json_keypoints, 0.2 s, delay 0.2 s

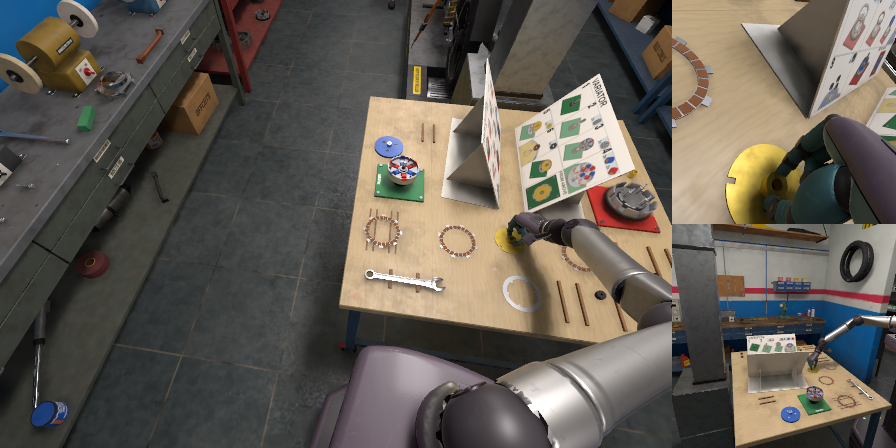R 674 -170 18, 0 0 -100, 85 52 0, 10, tips 15 28 124, 15 62 125, 6 44 67, -10 40 59, -21 39 53. Base. Camera 8 175 907, 50 18 -85, 34 -94 0
{"arm": {"points": [673.4, -170.1, 137.9, 660.8, -177.7, 17.9, 686.4, -162.0, 17.9], "thumb": [15.0, 28.0, 124.3], "index": [15.3, 62.1, 125.4], "middle": [6.4, 44.1, 67.1], "ring": [-9.8, 39.6, 59.0], "little": [-21.2, 39.3, 53.4]}, "base": [0.0, 0.0, 0.000]}

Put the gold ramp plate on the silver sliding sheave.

{"arm": {"points": [671.1, -155.7, 164.9, 662.2, -160.4, 44.9, 679.3, -150.2, 44.9], "thumb": [16.0, 42.1, 120.8], "index": [17.2, 48.4, 120.8], "middle": [6.5, 44.1, 63.6], "ring": [-9.8, 40.6, 56.9], "little": [-21.1, 40.6, 51.7]}, "base": [0.0, 0.2, 0.000]}
